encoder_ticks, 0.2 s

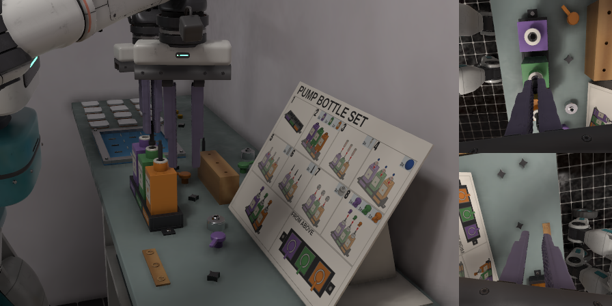R joints 129 65 -107 110 -69 102 -37, 390 -320 229, 0 0 -100, -99 14 0, 21. L joints 114 18 -96 107 -67 85 9, 361 19 176, 0 0 -100, 98 22 0, 8. Torso joints 327. Base. Camera 307 -1092 509, 18 93 -33, 98 -18 2
3513,2785,828,3301,1267,3204,1626,21,3347,2250,954,3261,1281,3016,2155,8,327,0,0,2048

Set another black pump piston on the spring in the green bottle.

3514,2785,828,3301,1267,3204,1626,21,3338,2250,947,3269,1269,3006,2160,0,327,0,0,2048
